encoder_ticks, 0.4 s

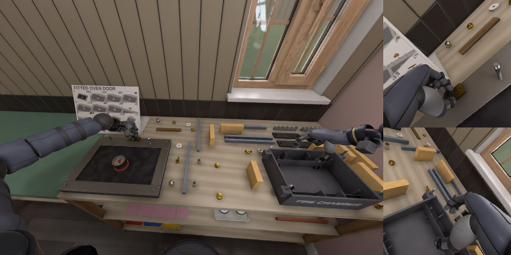R joints 53 81 -49 101 97 -61 -20, 508 -401 185, 0 0 -100, 82 57 0, 63, tips 15 8 124, 23 86 126, 6 86 125, -10 40 66, -21 39 60. L joints 66 68 -80 88 67 -43 25, 595 422 60, 0 1 -100, -100 5 0, 14, tips 18 -33 123, 23 -61 125, 4 -63 125, -10 -41 57, -22 -41 52. Torso joints 660. Base. Head 8 42. Camera 133 11 598, 73 11 -67, 14 -99 0
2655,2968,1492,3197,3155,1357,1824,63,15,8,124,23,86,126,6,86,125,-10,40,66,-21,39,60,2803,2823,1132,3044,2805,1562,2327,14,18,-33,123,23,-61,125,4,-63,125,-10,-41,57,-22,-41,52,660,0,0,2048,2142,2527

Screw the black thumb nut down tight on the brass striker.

2656,2967,1492,3197,3152,1355,1826,63,15,7,124,23,86,126,6,86,125,-10,40,66,-21,39,60,2779,2789,1195,2881,3223,1515,1635,0,17,-63,110,21,-46,119,5,-45,117,-11,-42,56,-22,-41,51,660,0,0,2048,2141,2527
